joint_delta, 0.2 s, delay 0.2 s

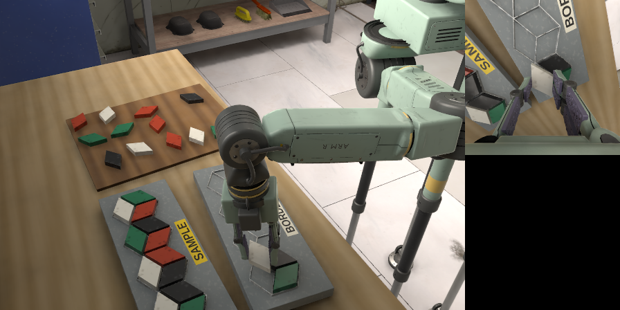R joints -83 106 85 87 76 103 103, 627 351 89, -13 3 -99, -94 30 13, 37. Torso joints 572. Camera 785 835 712, -17 -76 -63, -97 23 0

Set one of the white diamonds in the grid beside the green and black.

R494490509501526490568463
